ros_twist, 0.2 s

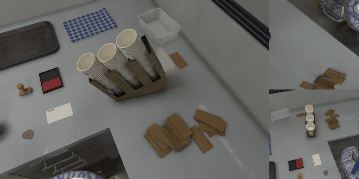R 319 -192 268, 0 0 -100, 0 100 0, 142, tips 0 -82 147, 71 41 147, -71 41 147. Base. Camera 335 -68 831, 25 45 -86, 85 -52 -3

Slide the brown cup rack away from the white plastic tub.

twist: {linear: {x: 0.000, y: 0.000, z: 0.000}, angular: {x: 0.00, y: 0.00, z: 0.00}}
gripper: {position: 0.142}
thumb: {thumb_x: 0.000, thumb_y: 0.000, thumb_z: 0.000}
index: {index_x: 0.000, index_y: 0.000, index_z: 0.000}
middle: {middle_x: 0.000, middle_y: 0.000, middle_z: 0.000}
cmd_vel: {linear: {x: 0.013, y: 0.000}, angular: {z: 0.08}}
